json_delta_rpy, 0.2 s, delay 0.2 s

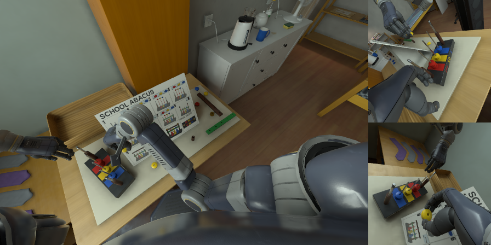R 346 182 187, 0 0 -100, 37 93 0, 23, tips 15 27 124, 24 64 125, 7 65 125, -10 43 56, -22 42 51. L 383 462 125, 1 0 -100, 6 100 0, 46, tips 15 -16 125, 24 -77 125, 6 -77 125, -10 -40 66, -22 -39 60. Base. Head -11 57. Camera 101 -11 690, 53 -11 -84, -20 -98 0

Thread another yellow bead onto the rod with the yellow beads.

{"right": {"position": {"x": -10.0, "y": 42.5, "z": 8.6}, "rotation": {"roll": 0.0, "pitch": 0.1, "yaw": 1.3}, "grip": 0.08}, "left": {"grip": 0.47}}
